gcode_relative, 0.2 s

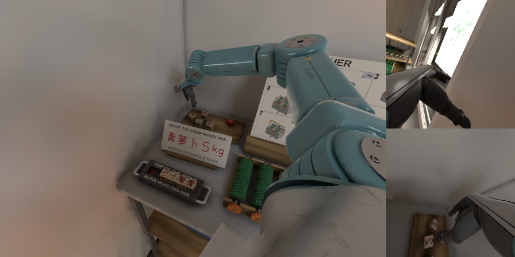R 540 -568 132, -8 -15 -98, 90 -43 0, 28, tips 15 17 125, 15 77 126, 7 43 74. L 345 297 83, 92 16 -35, 12 -98 -15, 96, tips 15 12 123, 21 -106 124, 4 -106 125. Base. Head -50 41. Camera 110 -65 548, 48 -59 -65, -77 -64 0

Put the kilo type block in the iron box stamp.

T1 G91 G1 X7.8 Y-16.7 Z-34.0 A0.8 B-0.9 C3.5 S28.6
